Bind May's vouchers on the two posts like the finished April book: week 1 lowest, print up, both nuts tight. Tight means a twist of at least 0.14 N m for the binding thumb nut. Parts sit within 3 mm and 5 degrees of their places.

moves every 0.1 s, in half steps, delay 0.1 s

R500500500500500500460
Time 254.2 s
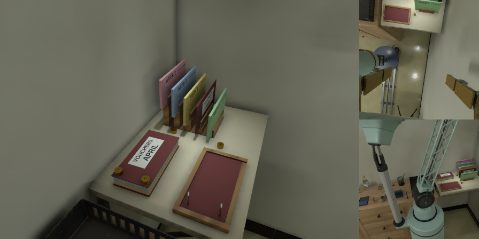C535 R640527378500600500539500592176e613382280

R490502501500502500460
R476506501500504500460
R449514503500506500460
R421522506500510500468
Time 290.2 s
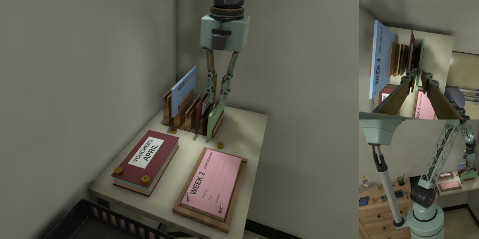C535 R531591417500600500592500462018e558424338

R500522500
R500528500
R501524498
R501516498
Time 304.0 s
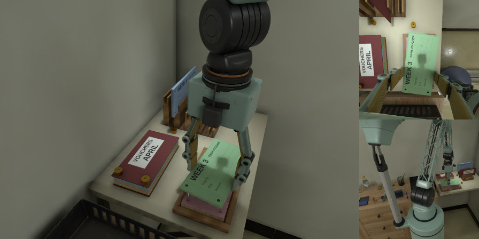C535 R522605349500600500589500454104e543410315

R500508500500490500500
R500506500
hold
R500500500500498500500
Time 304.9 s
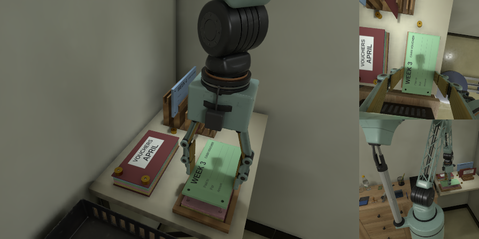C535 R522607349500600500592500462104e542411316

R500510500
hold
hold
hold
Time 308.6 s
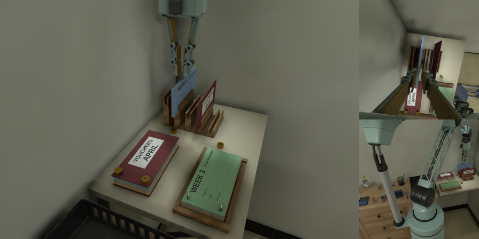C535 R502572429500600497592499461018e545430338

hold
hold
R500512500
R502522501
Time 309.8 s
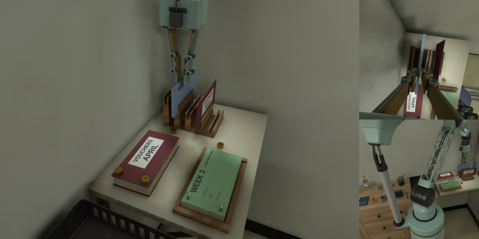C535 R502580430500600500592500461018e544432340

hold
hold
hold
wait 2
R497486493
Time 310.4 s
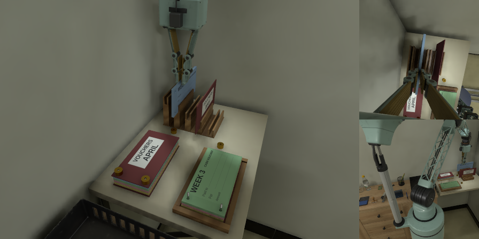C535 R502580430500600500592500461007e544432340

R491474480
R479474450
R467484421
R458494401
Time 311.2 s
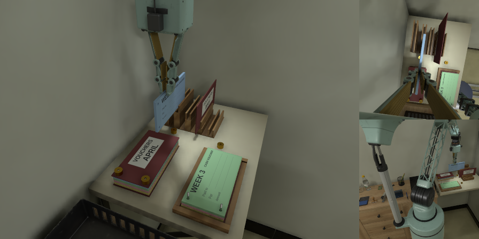C535 R490576400500600502592501461007e539418322

R460500398
R470500397495510497500
R485502402494522494500
R520508418488546488500
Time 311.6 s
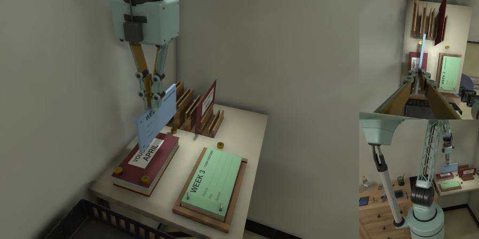C535 R482576378501600501590499457007e534411310

R555512442485566486500
R574516456481576486500
R578514457478580486500
R576514460477580488500
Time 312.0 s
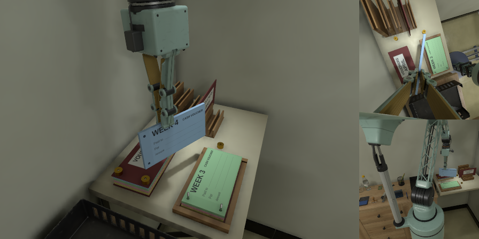C535 R494579365508599489559487421007e534409308

R576514460476580490500
R579514459475580494500
R579516459476580497500
R575518459477576500500
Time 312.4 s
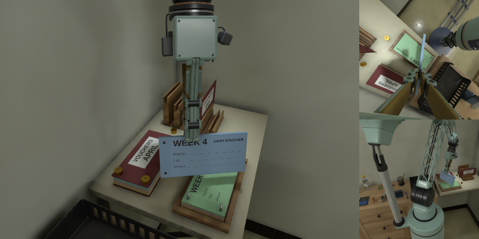C535 R510582356501595470504470405007e544410315

R565524463477570502500
R544528475485546502500
R520530487493522500500
R504520493
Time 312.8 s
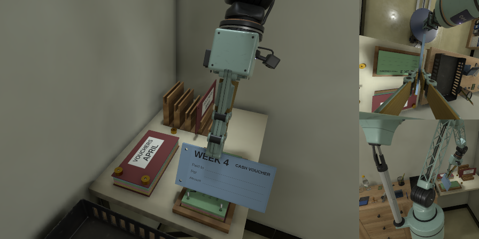C535 R521587349483591461466458416007e558410323

R501508498
hold
hold
R498510499
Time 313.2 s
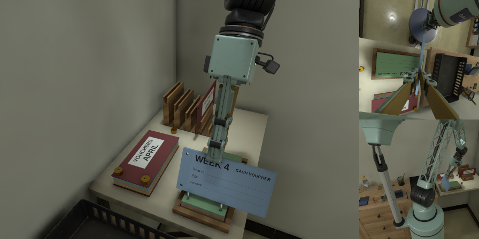C535 R521589349484591461465458416007e558411324

R498518496499500502537
R498514496
R501504498500500500500
hold
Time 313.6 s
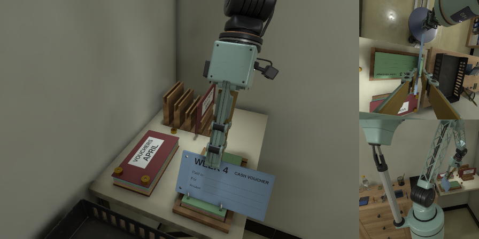C535 R521592348483591461465458416023e557413326

hold
hold
R501500503
R504512512
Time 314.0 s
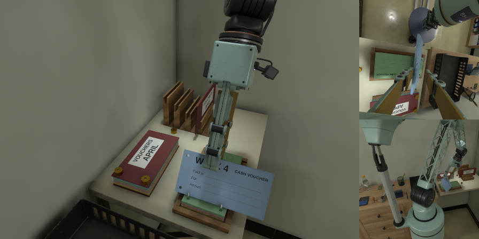C535 R521592348484591461465458416044e557413326

R508526521
R512546531
R514558534
R511560528
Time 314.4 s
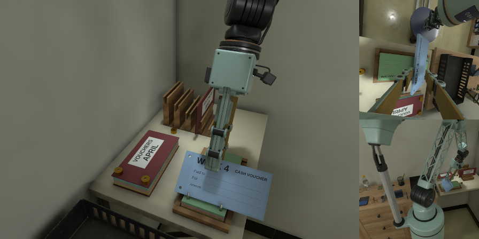C535 R523599353484590461466457416044e557418331

R508552517503500499500
R505536510515500495500
R504520505528500489540
R493502484538500484540
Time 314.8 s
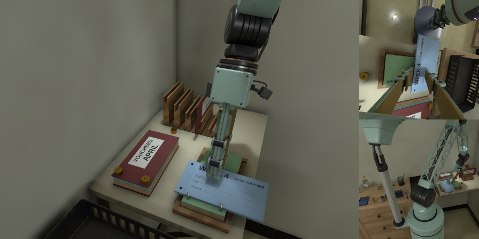C535 R525609357485593465465462414044e556425338

R485496467545502481540
R481496458544500482540
R483500459536500484540
R486502470522500490540
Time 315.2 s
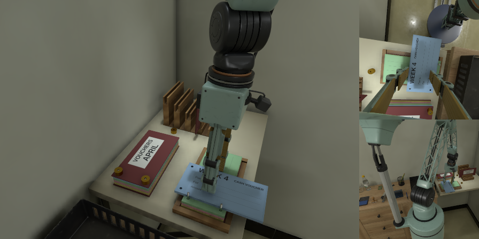C535 R522609350497600493462493408083e546415323

R491502485509500496531
hold
hold
R500500500498500499500
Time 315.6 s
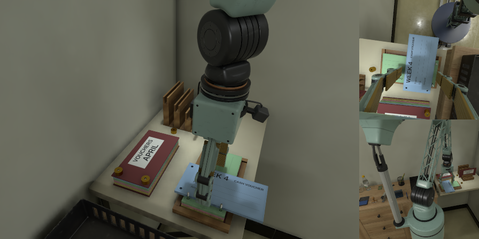C535 R521609347499600501461500408121e540412316

hold
hold
hold
R499512502
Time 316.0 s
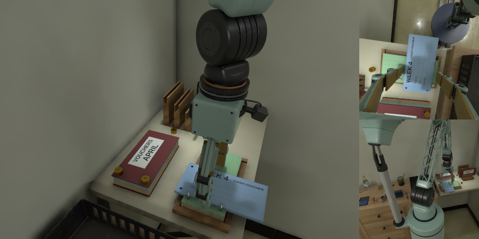C535 R521609348500600500461500408121e540413317

R496524502500498500478
R497520501
R500506500500500500500
hold
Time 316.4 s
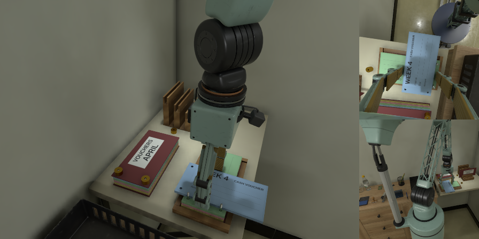C535 R520613348500600500462500407112e538415319

hold
hold
R500500500500500500493
R500500500500500500504
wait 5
R500482500
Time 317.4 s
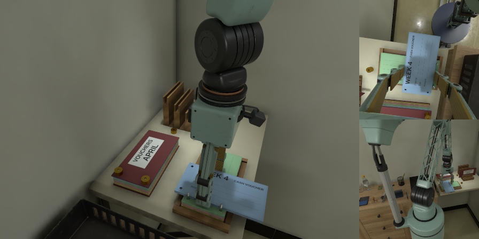C535 R520613348500600500462500408104e538415319

R500466500500496500500
R500462500500474500500
R501472503500450500500
R503484499498432499500
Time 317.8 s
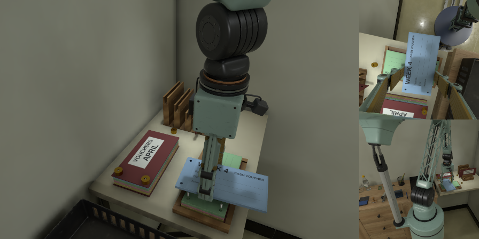C535 R520607348500600500474500403104e541411315

R503492502500426500500
R502500504500424500500
R501500503498424499500
R501500503500424500500
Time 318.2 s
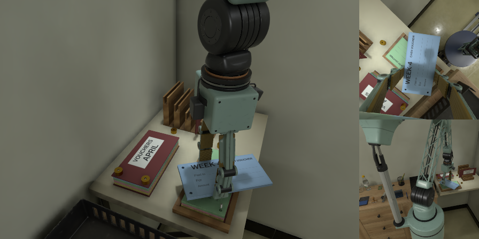C535 R521605348499600500529500404104e542410314

R503500502501422498500
R503498502501424498500
R502498504500426500500
R501500503500438500500
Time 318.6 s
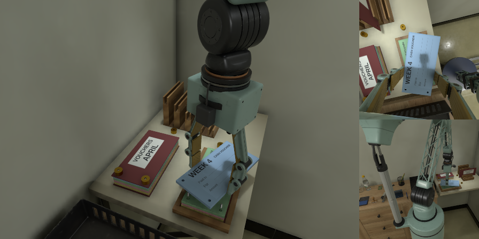C535 R521605349500600500577500436104e542410314

R501502503500454500500
R500504500500474500500
R502506501
R500506500500498500500
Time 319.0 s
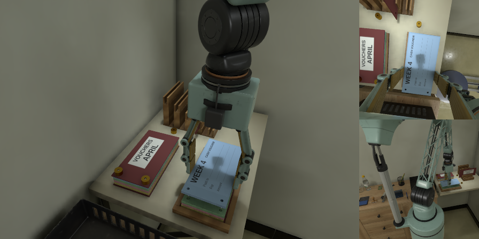C535 R521606349500600500592500461104e542410315

hold
hold
hold
R500508500
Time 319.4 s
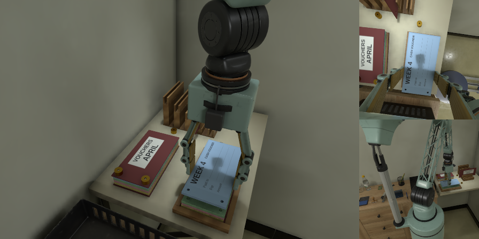C535 R521607349500600500592500462104e542411316

R502514501502500501500
R501512503
hold
hold
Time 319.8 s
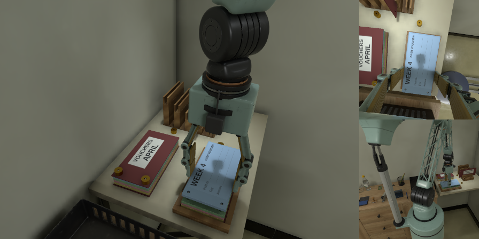C535 R522609350499600500592501461104e542412317

R500506500
R500514500
R500518500
R501516498500500500513
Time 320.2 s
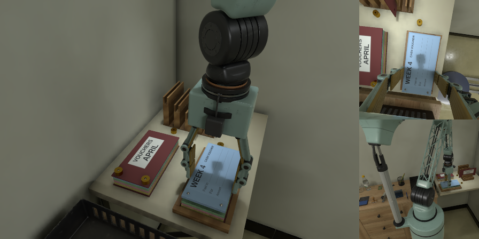C535 R522611350499600500592501462104e541413318

R500510500
R500504500
hold
hold
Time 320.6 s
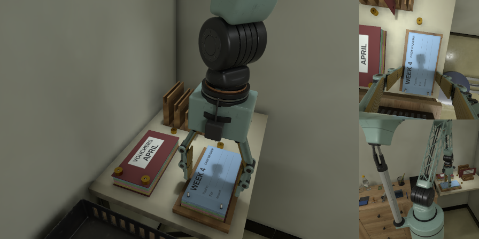C535 R522613350499600500592501462118e540415320

hold
R499484502
R499466509500500500460
R496446533500500500460
R492438563498500499460
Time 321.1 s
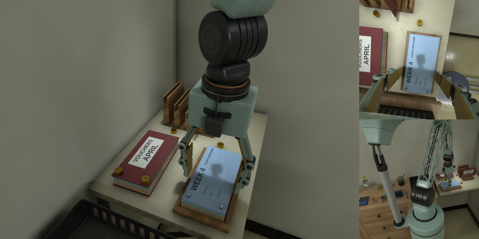C535 R521609350499600501592501462118e541413318

R491436584498500499460
R490438592500500500460
R489438594500500500460
R489440594501500498460
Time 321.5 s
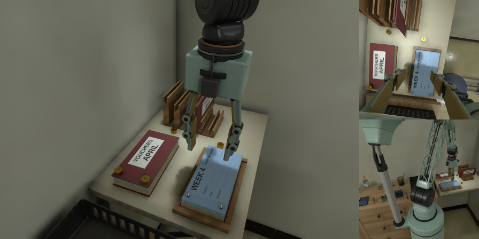C535 R520596366499600500592500462076e548408315

R491444595503500499460
R493448599503500499466
R497456604
R502466607
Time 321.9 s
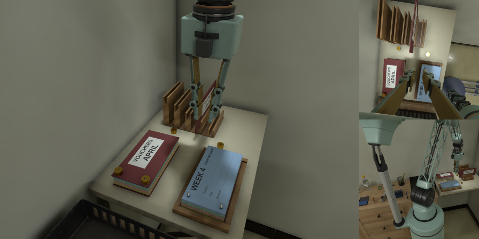C535 R518583386500600499592500462018e551409318

R508480608
R513494609
R516510604
R515522587
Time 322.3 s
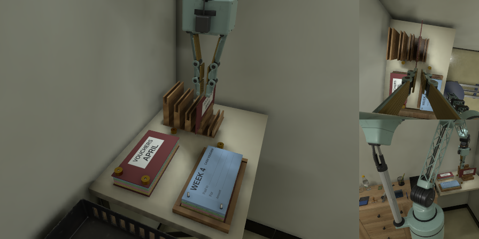C535 R519578409500600499592499462013e554416328

R509534555
R502536523
R500524504
hold
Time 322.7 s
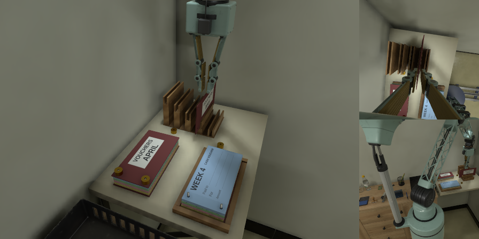C535 R521583421500600498592499462013e554425337

hold
hold
R502512501
R502522501
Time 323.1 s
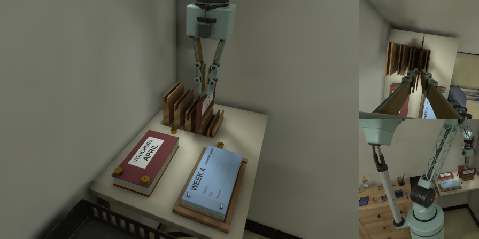C535 R521584421500600500592500462013e554424337

R502528501
R500524500
R500516500
hold
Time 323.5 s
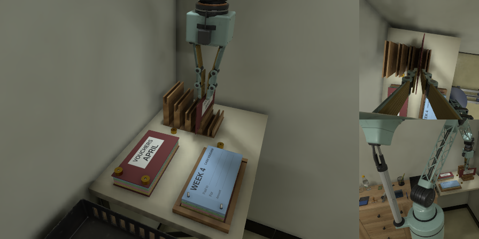C535 R521589422500600500592500462013e553427339

hold
R500498500500500500487
hold
hold
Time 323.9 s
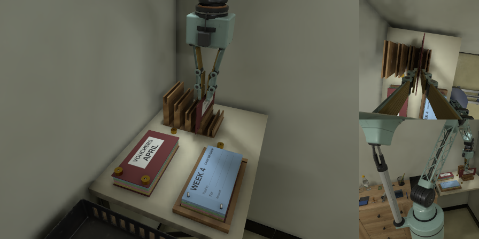C535 R521590422500600500592500462013e553427339

hold
hold
hold
R497486493
R493472481
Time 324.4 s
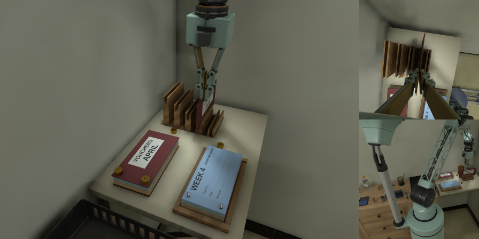C535 R521590421500600500592500462002e553427339

R479470450
R467480421
R458486401
R458486397
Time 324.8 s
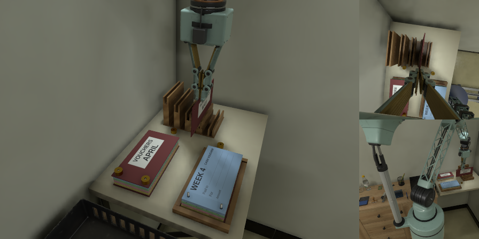C535 R516585409500600501592500462002e551420331

R458490397
R458490397
R457490398
R457490398494502501500
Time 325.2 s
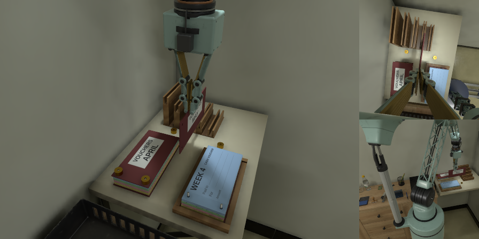C535 R508583390500600502592500462002e546411318

R461492399494508499500
R473494403493520496500
R497498425489542491500
R522500453487562487500
